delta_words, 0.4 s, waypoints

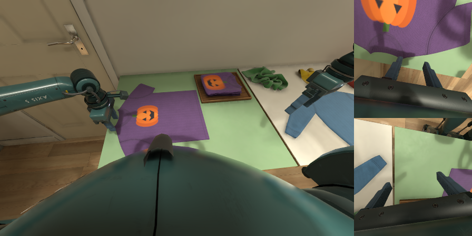R 424 342 294, -17 98 -9, -88 -20 -42, 110. L -265 453 301, -1 100 0, 10 0 -99, 50. Base. Head -6 54. Camera 1323, 0 81 58, 100 0 0

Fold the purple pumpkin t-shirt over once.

R left 113 down 74 away 30 tipaway 2 ccw 25 tipleft 3 L right 0 B500500500 E499500
